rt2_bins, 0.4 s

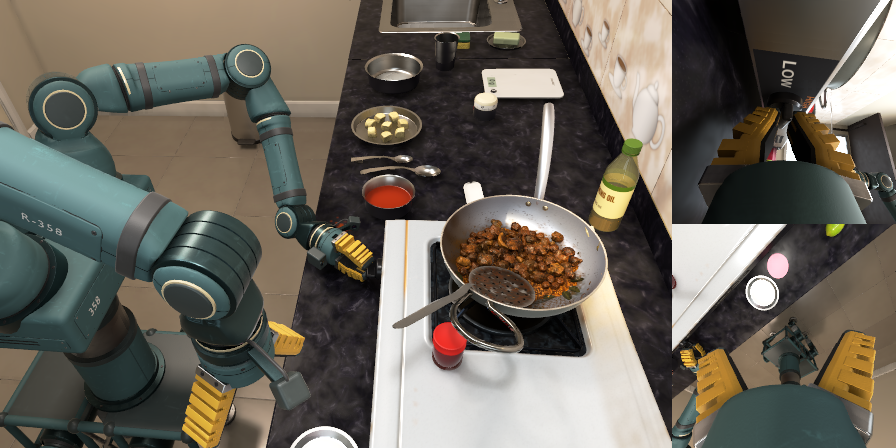R 554 -366 330, 0 0 -100, -50 -87 0, 87. L 635 61 58, 81 -59 -3, 0 -5 100, 8. Camera 709 -640 836, -13 72 -68, 99 12 -6

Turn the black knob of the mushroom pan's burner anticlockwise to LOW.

0 128 128 128 128 128 128 1 121 133 129 129 128 129 167
